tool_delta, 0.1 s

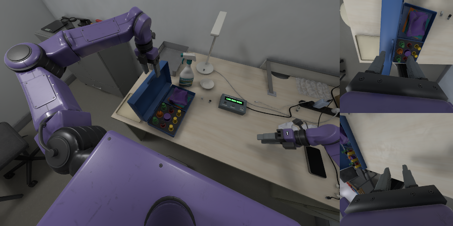R 475 577 155, -53 82 19, 78 57 -28, 34. L -90 414 455, 9 99 -5, 89 -11 -45, 59. Base. Head 25 62. Camera 697, 0 88 47, 100 0 0

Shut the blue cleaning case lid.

R500500500 L498470507497500500500
